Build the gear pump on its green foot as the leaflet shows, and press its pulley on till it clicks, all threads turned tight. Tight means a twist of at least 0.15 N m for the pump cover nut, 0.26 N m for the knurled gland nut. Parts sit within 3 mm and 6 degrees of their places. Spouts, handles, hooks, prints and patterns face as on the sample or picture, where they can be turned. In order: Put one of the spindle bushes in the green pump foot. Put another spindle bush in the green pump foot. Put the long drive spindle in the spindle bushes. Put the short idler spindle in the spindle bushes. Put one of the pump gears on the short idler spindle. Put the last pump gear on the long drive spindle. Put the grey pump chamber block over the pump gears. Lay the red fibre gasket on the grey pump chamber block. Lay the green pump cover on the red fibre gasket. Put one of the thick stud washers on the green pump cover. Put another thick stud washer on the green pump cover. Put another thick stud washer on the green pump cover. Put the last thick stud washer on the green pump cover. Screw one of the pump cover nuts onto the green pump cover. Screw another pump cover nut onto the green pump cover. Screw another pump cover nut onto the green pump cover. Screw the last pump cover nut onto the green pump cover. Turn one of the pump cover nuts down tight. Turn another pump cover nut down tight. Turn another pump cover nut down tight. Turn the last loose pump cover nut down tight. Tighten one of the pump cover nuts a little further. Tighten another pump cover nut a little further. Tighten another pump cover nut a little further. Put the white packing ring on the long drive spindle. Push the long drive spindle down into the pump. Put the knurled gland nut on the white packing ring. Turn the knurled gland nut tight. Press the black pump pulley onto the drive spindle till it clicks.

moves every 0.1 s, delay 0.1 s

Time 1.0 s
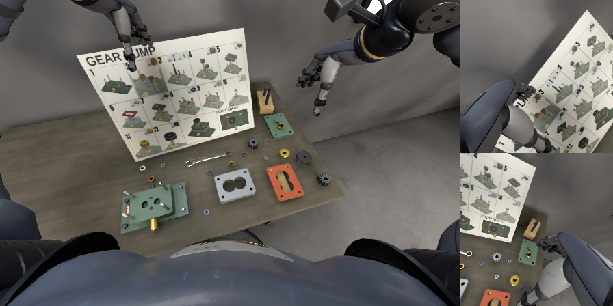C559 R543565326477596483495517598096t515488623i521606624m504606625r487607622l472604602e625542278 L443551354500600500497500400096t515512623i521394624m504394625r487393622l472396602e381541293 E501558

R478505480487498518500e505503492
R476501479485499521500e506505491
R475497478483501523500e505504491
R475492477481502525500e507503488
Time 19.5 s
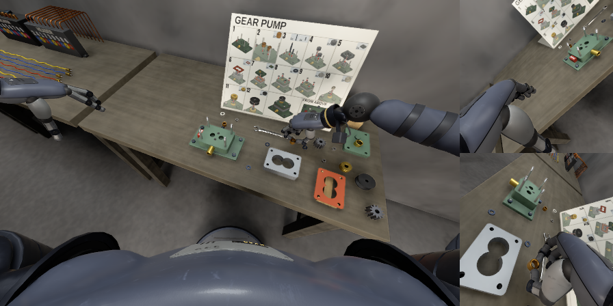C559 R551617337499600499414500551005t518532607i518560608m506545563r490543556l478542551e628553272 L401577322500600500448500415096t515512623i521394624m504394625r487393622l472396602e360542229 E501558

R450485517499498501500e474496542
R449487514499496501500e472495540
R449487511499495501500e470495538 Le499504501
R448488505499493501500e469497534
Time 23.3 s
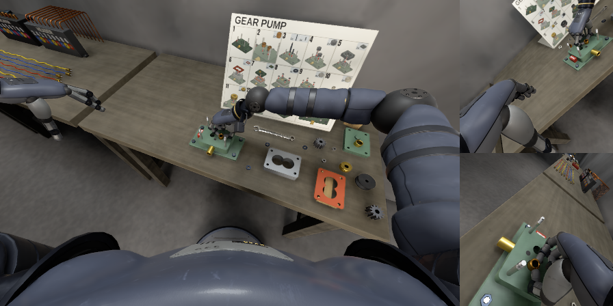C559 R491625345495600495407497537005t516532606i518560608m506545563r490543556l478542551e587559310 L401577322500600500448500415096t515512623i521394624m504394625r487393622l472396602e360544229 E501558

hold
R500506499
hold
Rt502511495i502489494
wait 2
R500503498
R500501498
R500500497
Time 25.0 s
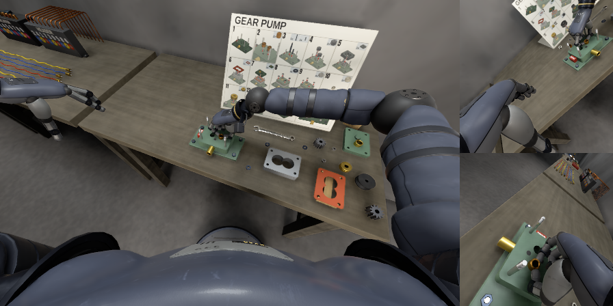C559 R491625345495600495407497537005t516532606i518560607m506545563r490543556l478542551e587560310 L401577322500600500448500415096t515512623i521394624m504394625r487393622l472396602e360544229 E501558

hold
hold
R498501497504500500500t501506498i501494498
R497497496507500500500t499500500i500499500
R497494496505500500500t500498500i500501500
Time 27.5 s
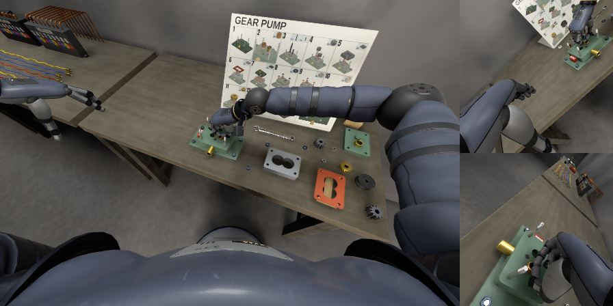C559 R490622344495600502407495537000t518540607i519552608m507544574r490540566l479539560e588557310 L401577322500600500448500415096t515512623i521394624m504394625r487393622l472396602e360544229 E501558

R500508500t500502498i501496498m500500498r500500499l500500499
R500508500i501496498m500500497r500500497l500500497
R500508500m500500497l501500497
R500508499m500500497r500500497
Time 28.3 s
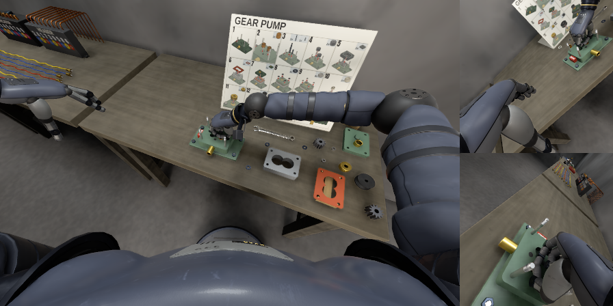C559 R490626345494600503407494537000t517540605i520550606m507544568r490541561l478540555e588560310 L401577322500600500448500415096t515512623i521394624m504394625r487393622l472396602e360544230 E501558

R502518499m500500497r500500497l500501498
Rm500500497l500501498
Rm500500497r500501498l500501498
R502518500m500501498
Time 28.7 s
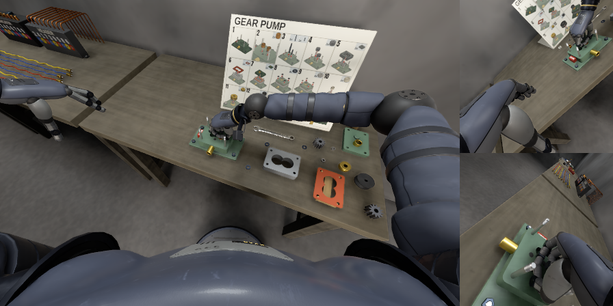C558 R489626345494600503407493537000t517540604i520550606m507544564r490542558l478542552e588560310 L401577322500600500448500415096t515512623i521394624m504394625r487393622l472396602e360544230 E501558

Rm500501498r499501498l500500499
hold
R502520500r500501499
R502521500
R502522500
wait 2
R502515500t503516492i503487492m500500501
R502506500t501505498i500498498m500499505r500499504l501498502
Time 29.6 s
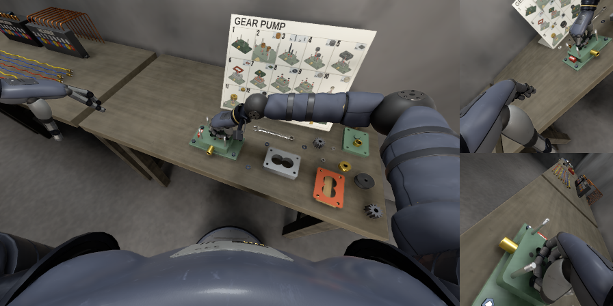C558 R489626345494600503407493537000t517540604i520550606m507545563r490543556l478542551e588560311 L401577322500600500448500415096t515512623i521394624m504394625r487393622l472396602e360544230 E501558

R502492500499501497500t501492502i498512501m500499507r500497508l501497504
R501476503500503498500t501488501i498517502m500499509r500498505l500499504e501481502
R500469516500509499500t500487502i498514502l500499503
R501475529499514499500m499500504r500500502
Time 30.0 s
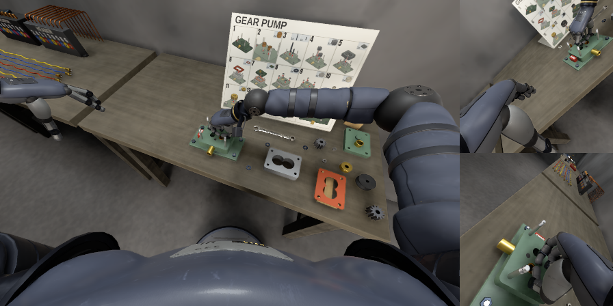C559 R490618347497600502410496543010t518530606i518565607m507543572r490540562l478539556e587554310 L401577322500600500448500415096t515512623i521394624m504394625r487393622l472396602e360544229 E501558

R502487536499517499500l501500502
R504498538500517499500m500500501l501500502
R509508539500517498500r500500502
R508517530499517499500t497499500l500500502
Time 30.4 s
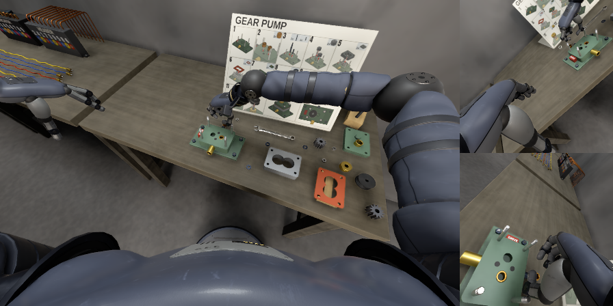C559 R492615361499600501421498562013t518527606i517567608m506543574r490540564l479539558e583553313 L401577322500600500448500415096t515512623i521394624m504394625r487393622l472396602e361544229 E501558

R505523521500516499500t499500500e488508503
R502527514500513499500e487510503
R500525508500508500500
R500522503500504500500
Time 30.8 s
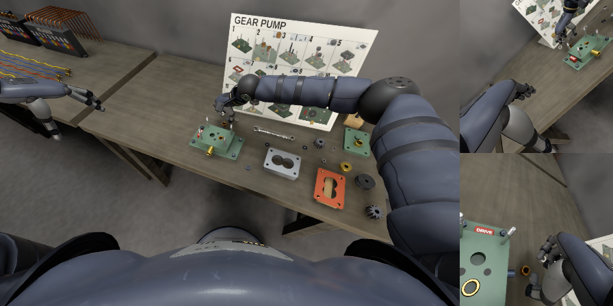C559 R493625369500600500436500577013t517527606i517567608m506543574r490540566l479539559e577558314 L401577322500600500448500415096t515512623i521394624m504394625r487393622l472396602e360544229 E501558

R501513501
hold
hold
hold
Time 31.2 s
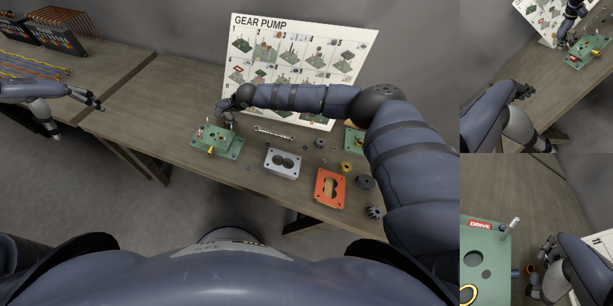C559 R493630369500600500438500578013t517527606i517567608m506543574r490540566l479539559e577559313 L401577322500600500448500415096t515512623i521394624m504394625r487393622l472396602e360544229 E501558

R500503499
R501506499
R501509499
R501509500
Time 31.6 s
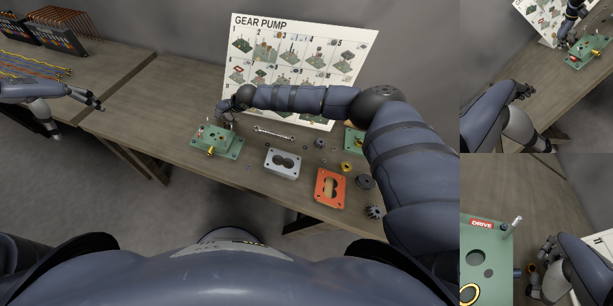C559 R494632369500600500438500578013t517527606i517567608m506543574r490540566l479539559e577561313 L401577322500600500448500415096t515512623i521394624m504394625r487393622l472396602e360544229 E501558

R500508500
R500507500
hold
L500500500
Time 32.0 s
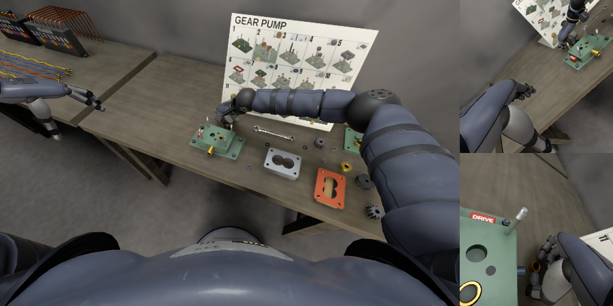C559 R494635369500600500438500578013t517527606i517567608m506543574r490540566l479539559e576563313 L401577322500600500448500415096t515512623i521394624m504394625r487393622l472396602e360544229 E501558

hold
hold
Rt501505500i501495500
hold
Ri500495500
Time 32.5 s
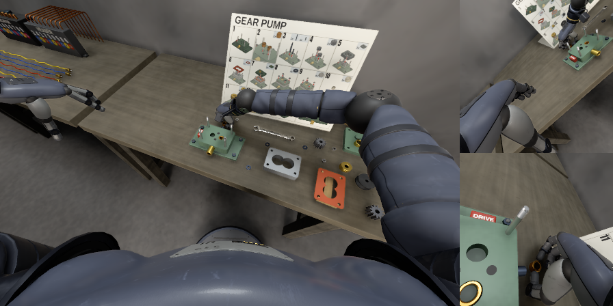C559 R494635369500600500438500578008t518530606i518563608m506543574r490540566l479539559e576563313 L401577322500600500448500415096t515512623i521394624m504394625r487393622l472396602e360544229 E501558

Rt500501500i500495500
Rt500500499i500497499m500500499
Rt500505497i501494496m500500497r500500497l500500498
Rt501510495i502491495l501500497
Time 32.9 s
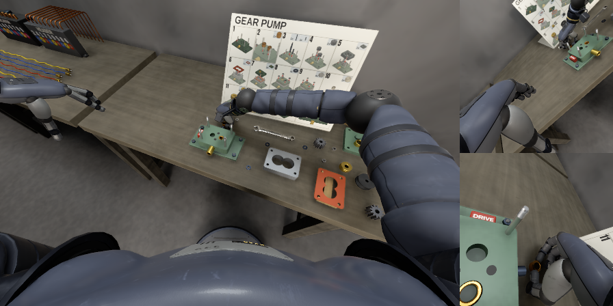C559 R494635369500600500438500578007t518531606i518561607m507543573r490540565l479539559e576562313 L401577322500600500448500415096t515512623i521394624m504394625r487393622l472396602e360544229 E501558

Rt501509496i502492496m500500497r500500497
R500498500t501511496i502490496m500500497r500500497l501501497
R500494500i502489495m500500497
R500490500m500500497r500500497l500500498
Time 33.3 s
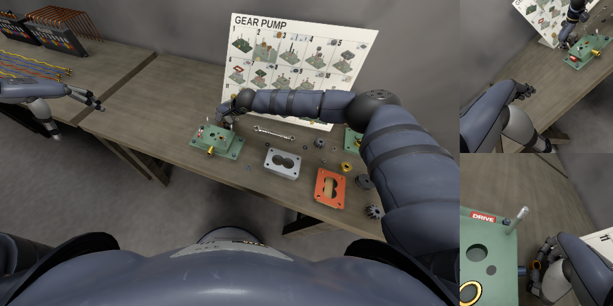C559 R494634369500600500438500578005t518532606i519561608m507543569r491540561l479540555e576562313 L401577322500600500448500415096t515512623i521394624m504394625r487393622l472396602e360544229 E501558

R501489500m500500497r500500497l500500498
R501492499
R500496499m500500497r499501498l500501498
hold
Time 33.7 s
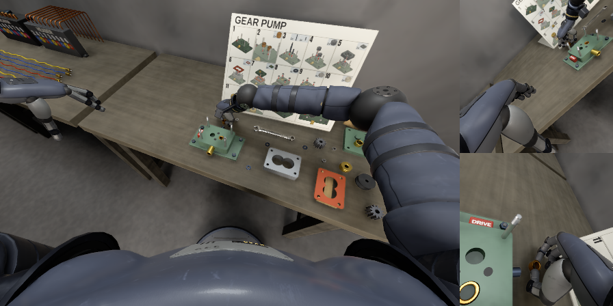C559 R494630369500600500438500578005t518532606i519561608m507543565r490540558l479540553e577560313 L401577322500600500448500415096t515512623i521394624m504394625r487393622l472396602e360544229 E501558

hold
Rm500501499r500501499l500501499
R500494500500502500500
R500483500500504500500
R499472498501507500500m500501499r500501499e501484502
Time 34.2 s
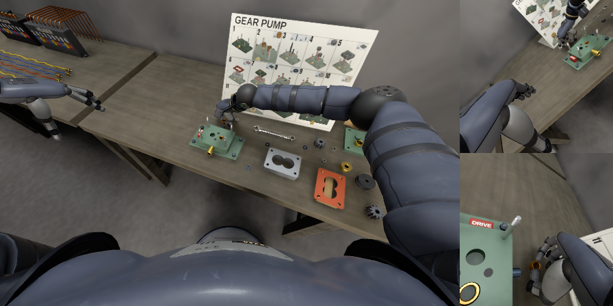C559 R494627369500600500440500580006t518532606i519561608m507544563r490542557l478541551e578559313 L401577322500600500448500415096t515512623i521394624m504394625r487393622l472396602e360544229 E501558

R498466494501512500500e501478502
R497468491501516499500
R496476490500517499500
R494486488500517500500
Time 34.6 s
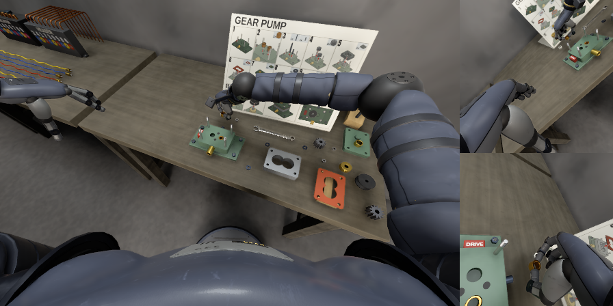C559 R492615366501600501459499591006t518532606i519561608m507545562r490542556l478542551e577551314 L401577322500600500448500415096t515512623i521394624m504394625r487393622l472396602e360544229 E501558

R494492487501518500500
R495496487501518499500
R495497486501518499500
R496498485501518499500
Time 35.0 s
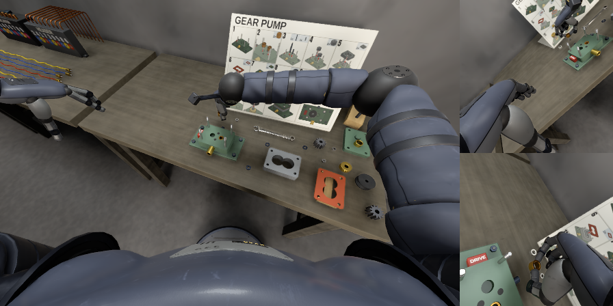C559 R490612360502600503484498599006t518532606i519561608m507545562r490542556l478542551e572551315 L401577322500600500448500415096t515512623i521394624m504394625r487393622l472396602e360544229 E501558

R497499484500517499500e484497503
R495499480500517500500
R490497476500518499500
R486504476500517499500
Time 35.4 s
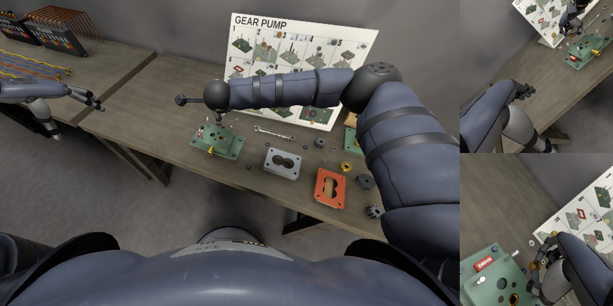C559 R488611353502600503507497600006t518532606i519561608m507545562r490542556l478542551e563550317 L401577322500600500448500415096t515512623i521394624m504394625r487393622l472396602e360544229 E501558

R485518482500515499500
R489526490500512499500
R495525496500507499500
R499518499500503500500
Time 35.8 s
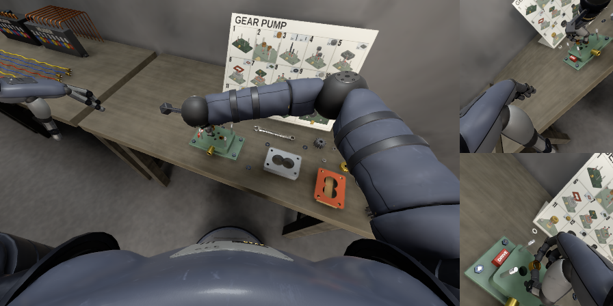C559 R483619347505600502527497596006t518532606i519561608m507545562r490542556l478542551e553557317 L401577322500600500448500415096t515512623i521394624m504394625r487393622l472396602e360544229 E501558

R501508500
hold
hold
hold
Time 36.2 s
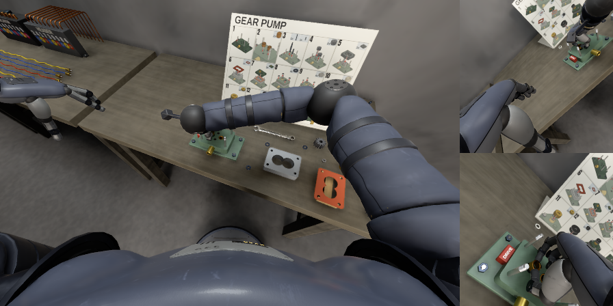C559 R483622347504600502529497596006t518532606i519561608m507545562r490542556l478542551e553559317 L401577322500600500448500415096t515512623i521394624m504394625r487393622l472396602e360544229 E501558

R500502500501500500500
R501504499e499499500
R501505499501500499500
R500503500
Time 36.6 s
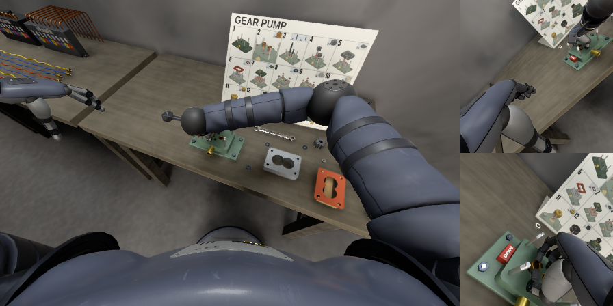C559 R483624347505600504529495596006t518532606i519561608m507545562r490542556l478542551e552559317 L401577322500600500448500415096t515512623i521394624m504394625r487393622l472396602e360544229 E501558

R499503500
R500503500
R500505500
R501508499
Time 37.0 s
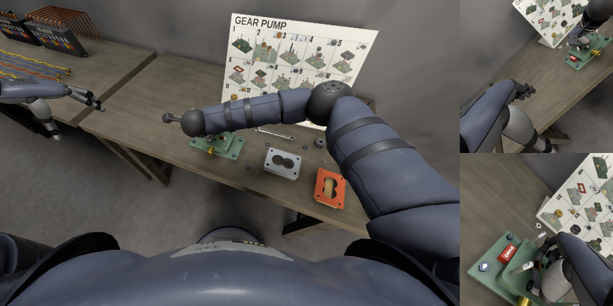C559 R483625347505600504529495596006t518532606i519561608m507545562r490542556l478542551e552560317 L401577322500600500448500415096t515512623i521394624m504394625r487393622l472396602e360544229 E501558

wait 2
R500504500
hold
R500504500500500500500t502507497i501491495
R500501500500500502500t500502499i500497499
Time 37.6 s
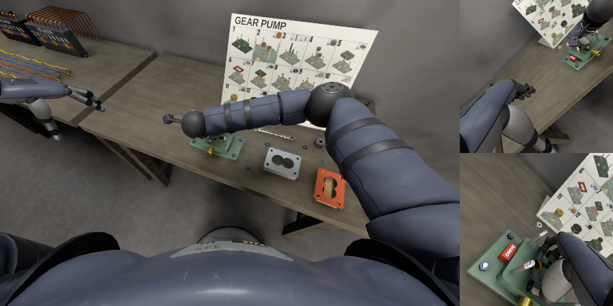C559 R483625347505600504529495596006t518532606i519561608m507545562r490542556l478542551e552560317 L401577322500600500448500415096t515512623i521394624m504394625r487393622l472396602e360544229 E501558

R500498501501500503500t500499500i500501500
R500495501501500502500t500498500
R500493501
R500492500
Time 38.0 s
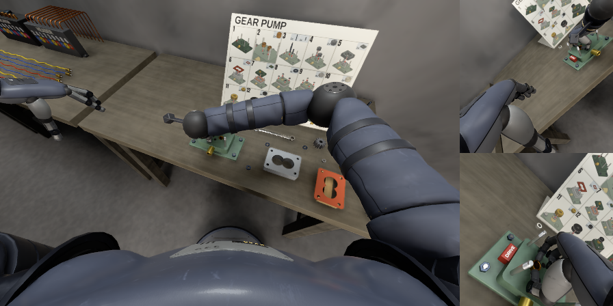C559 R483624347502600505529494596009t518530606i519562608m507545562r490542556l478542551e554560316 L401577322500600500448500415096t515512623i521394624m504394625r487393622l472396602e360544229 E501558

R501494500i500501500m500500501r500500501
R501497500t500501500i499501500m500499505r500498503l500499504
Rm500499506r500498506l500499503
Rm500500506r500499504l501498505
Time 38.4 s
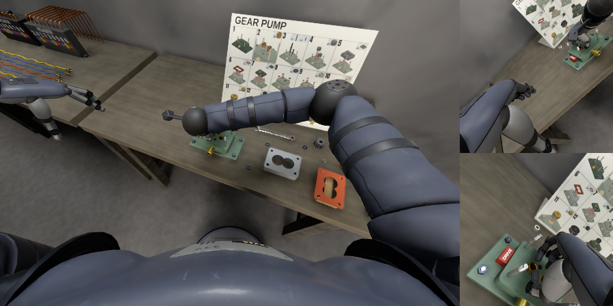C559 R483622347502600505529494595008t518531606i519563608m507544566r490541558l478541553e554559317 L401577322500600500448500415096t515512623i521394624m504394625r487393622l472396602e360544229 E501558

Rm500500506l501499504
Rt500504500i500496500m500499506r500500505l501499505
Rt500505500i500495500l500500503
Ri500495500
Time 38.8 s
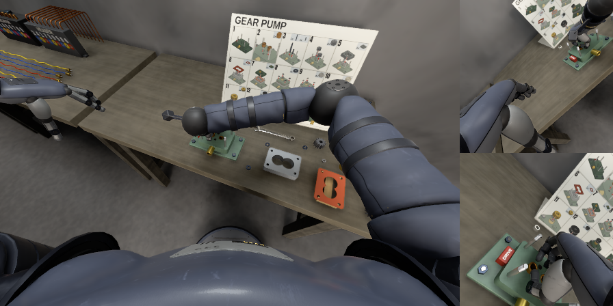C559 R483622347502600505529494595003t518534606i518560608m507543574r490540565l479539559e554559317 L401577322500600500448500415096t515512623i521394624m504394625r487393622l472396602e360544229 E501558

Ri501495500
Ri501495500
Rt500501500i501495500
Rt499502500i500495499
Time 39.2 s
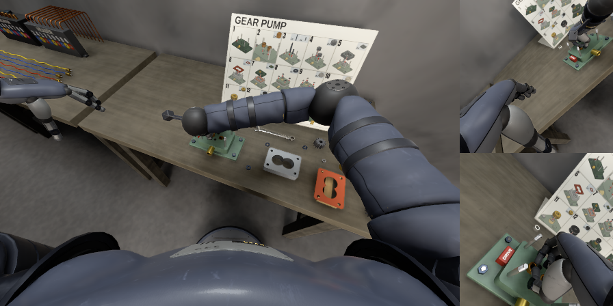C559 R483622347502600505529494595000t518536606i519555608m507543574r490540566l479539560e554559317 L401577322500600500448500415096t515512623i521394624m504394625r487393622l472396602e360544229 E501558

Rt500503500
Rt500503500i500498500
R500501500t500504500
R500504500t500504500
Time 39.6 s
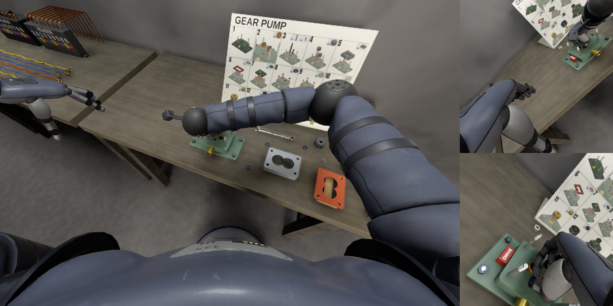C559 R483622347502600505529494595000t518539607i519552608m507543574r490540566l479539560e554559317 L401577322500600500448500415096t515512623i521394624m504394625r487393622l472396602e360544229 E501558

R500506500t500501499i500498499
R500508499t501505497i501494496m500500498r500500498l500500498
R500512500t502511493i503488492m500500497r500500497
R500514500t503518488i504483488m500500497r500500497l501500497
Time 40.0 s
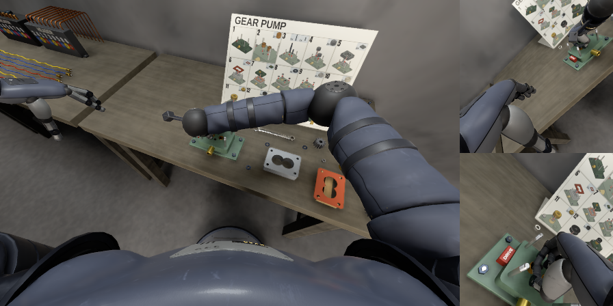C559 R483623347502600506529494595000t517540605i519551606m507543573r490540565l478539559e553560317 L401577322500600500448500415096t515512623i521394624m504394625r487393622l472396602e360544229 E501558

R501516500499500500500m500500497r500500497e500506499
R501518500m500500497r500500497l501501498e499506499
R501520500t503517489m500500497r500500497l500500498e498507499
R501521499m500500497r500500497l500500498
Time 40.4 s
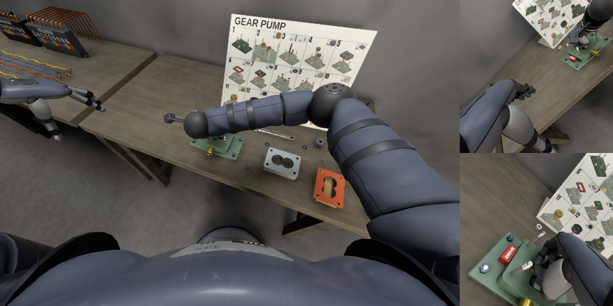C558 R482626348501600506529494595000t517541604i520551606m507543569r490540561l479540555e553561317 L401577322500600500448500415096t515512623i521394624m504394625r487393622l472396602e360544230 E501558

R501519499t503517490m500500497l500500498
R501519500m500500497r500501497l500501498
Rm500500497l500501498
Rl500501498
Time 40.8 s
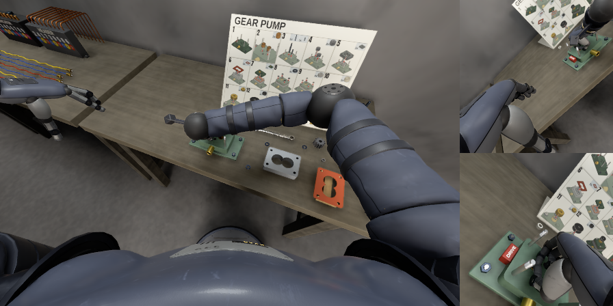C558 R482626348501600507529493595000t517541604i520551605m507543565r490541558l479541553e553561318 L401577322500600501448500415096t515512623i521394624m504394625r487393622l472396602e360544230 E501558

Rm500501498r499501499
Rl500501499
R501518500i503484490
R501513499t502511494i502490494m500500502r500500502l500500501
R501506499t501498501i500503500m499500506r500499504l501498504
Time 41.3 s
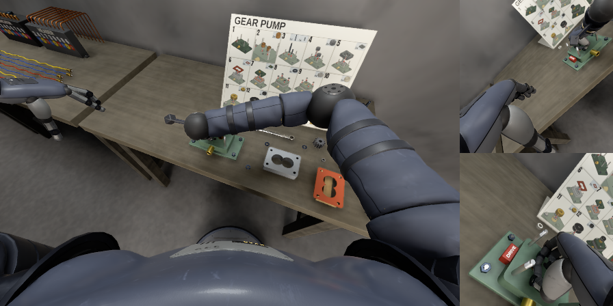C558 R482626348501600507529493595000t517541604i520551606m507544563r490542557l478542551e553561317 L401577322500600500448500415096t515512623i521394624m504394625r487393622l472396602e360544230 E501558

R501495500t500490503i498512502r500499508l500499505
R501484500t500488504i498513503m500500505l500499503
R500478500t500490503i498510502m500500503r500500504l500500502
R500480499t500496500m500500502r500500502l500500502
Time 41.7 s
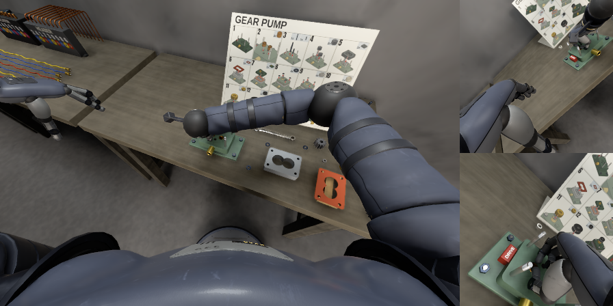C559 R483620347502600505529495595009t517530608i518564608m506544570r490540565l478540556e554558317 L401577322500600500448500415096t515512623i521394624m504394625r487393622l472396602e360544229 E501558

R500489499t500499499m500499504e500491501
Rm500500502
Rm500500502l501500501
Rm500500501
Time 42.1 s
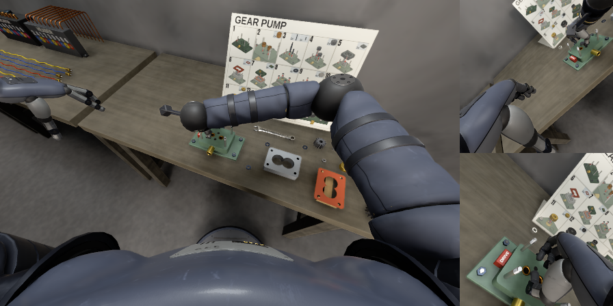C559 R483618347502600505529495595010t517529607i517565608m506544574r490540566l478540558e554556317 L401577322500600500448500415096t515512623i521394624m504394625r487393622l472396602e360544229 E501558

hold
Rt500497504i500504506m500500505l500499501
Rt501487514i498516515m499504522
Rt501474517i502529516m498527543
Rt499466511i506532508m500552543
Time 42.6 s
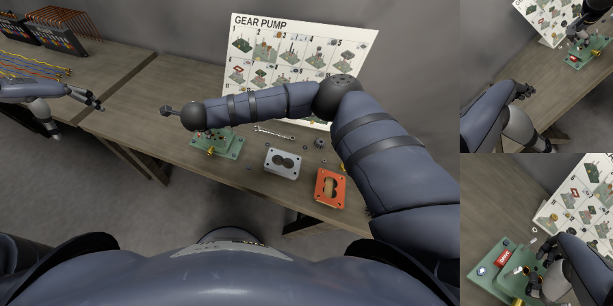C559 R483618347502600505529495595036t518515621i516584624m505549600r490540566l478539559e554556317 L401577322500600500448500415096t515512623i521394624m504394625r487393622l472396602e360544229 E501558

Rt499473503i506521501m501555526
Rt497485499i505510499m502534506
Rm501516499
hold
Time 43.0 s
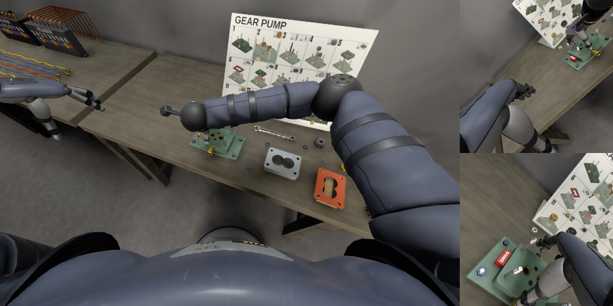C559 R483618347502600505529495595096t516489623i523606624m506602626r490540566l478539559e554556317 L401577322500600500448500415096t515512623i521394624m504394625r487393622l472396602e360544229 E501558

R501498500t499505501i500496501m500495500
R503488500500498500500t500513501i500489501m500487500
R507477500500497500500t500515501i500489500m500487500
R517469499500496500500t500512500i500493499m500488500
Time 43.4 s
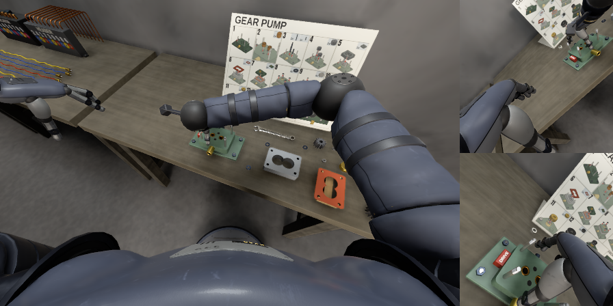C559 R484614347502600505527495596083t515498625i524596627m506596625r490540566l478539559e557553317 L401577322500600500448500415096t515512623i521394624m504394625r487393622l472396602e360544229 E501558

R529465498500495500500t500511500i500492499m500488500e535477499
R539467498499495500500t500512500i500489500m500488500e544478495
R546472498499495500500t500512500i500488500m500488500e552481490
R550478498499496500500t500510500i500488500m500488500e555485485
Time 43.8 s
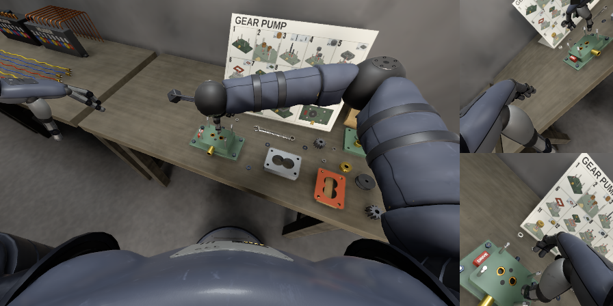C559 R497601346501600505521495598054t515513625i524583625m506581625r490540566l478539559e575546315 L401578322500600500448500415096t515512623i521394624m504394625r487393622l472396602e360544229 E501558

R551482498499496500500t500509500i500488500m500488500e554489481 Le500502500
R551484499499496500500t500509500i500488500m500489500e555491476
R552486499500496500500t500509500i500495500m500495500e553493472 Le501495500
R553488499500496500500t500504500i500494500m500497500e551496467
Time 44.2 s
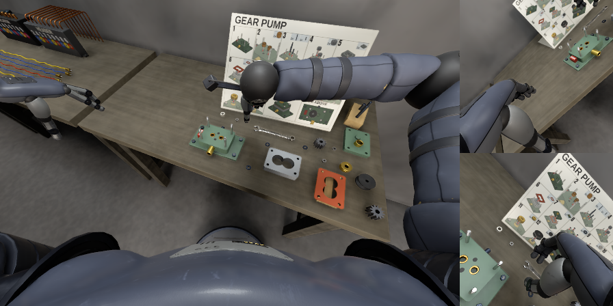C559 R519593345501600504514496599028t515524625i524568626m506566625r490540566l478539559e598540304 L401577322500600500448500415096t515512623i521394624m504394625r487393622l472396602e360543229 E501558

R553487502499495500500t500500499i500499500
R553490505499495500500t501507498i500495499m500495499r500500499l501500499
R553493507499494500500t500502500i500498500m500499500r501500500l501500500
R552496511499493500500t500506499i500496499m500498499r500500499
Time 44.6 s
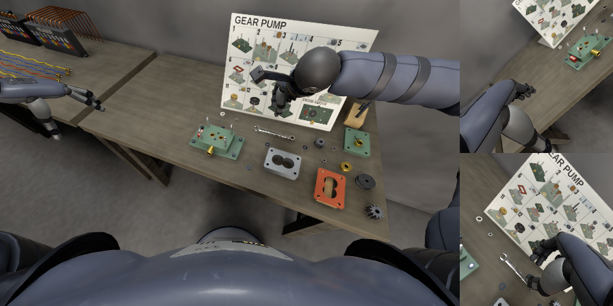C559 R545587347500600503506497600017t516531624i524564625m506562625r490540566l479539559e618541287 L401577322500600500448500415096t515512623i521394624m504394625r487393622l472396602e360543229 E501558

R552497515500493500500t501512497i499493498m500495498r500500497l500500498e526501463
R551496517500494500500t500498500i500501500m500502500r500500501l500500501
R551493516500494499500l500500501
R551491515500494499500t499492502r500500502
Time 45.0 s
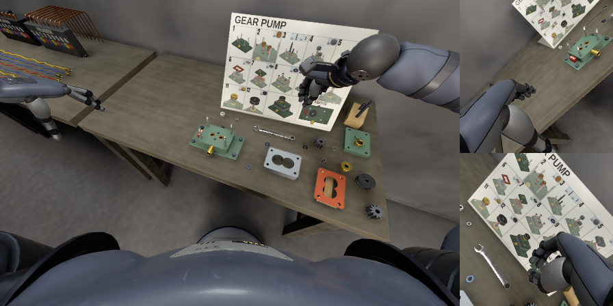C559 R567585353500600503496497600016t516532623i523563625m506563624r490540566l479539559e628542272 L401577322500600500448500415096t515512623i521394624m504394625r487393622l472396602e360543229 E501558

R552490514500495500500m500501501
R552490514499496500500
R551489514499496500500
R551489514500495499500
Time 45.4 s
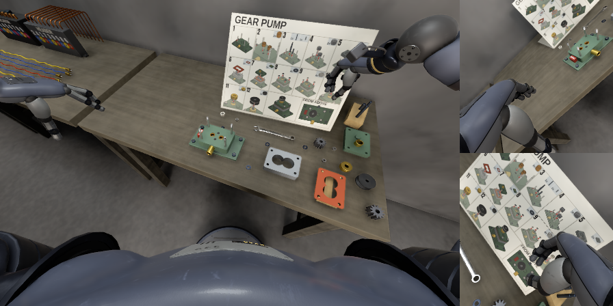C559 R590581359499600501489499599020t515529624i524564625m506564625r490540566l479539560e631543264 L401577322500600500448500415096t515512623i521394624m504394625r487393622l472396602e360543229 E501558

R551489514500495499500e502497494
R551491514500495500500e500496500
R552494514500495500500
R552500514500495499500
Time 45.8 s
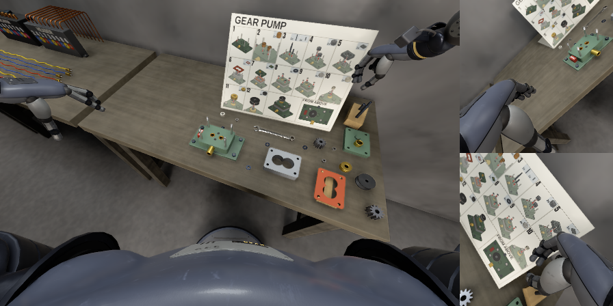C559 R609578364499600501482499598020t515529624i524564625m506564625r490540566l479539560e632543264 L401577322500600500448500415096t515512623i521394624m504394625r487393622l472396602e360543229 E501558

R551506514500495499500
R546517513500494499500
R541529511500494499500
R529537508500495499500
